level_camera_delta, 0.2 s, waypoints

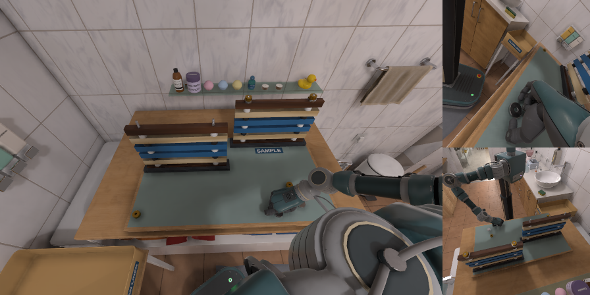R 216 656 224, 0 100 1, -99 0 -17, 26, tips 16 18 107, 16 75 107, 6 44 74, -10 40 66, -22 39 60. Base. Head -32 50. Camera 1519, 0 76 65, 100 0 0

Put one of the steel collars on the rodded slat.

R500506500500500500501t500500500i500500500m500500500r501500500l500499500
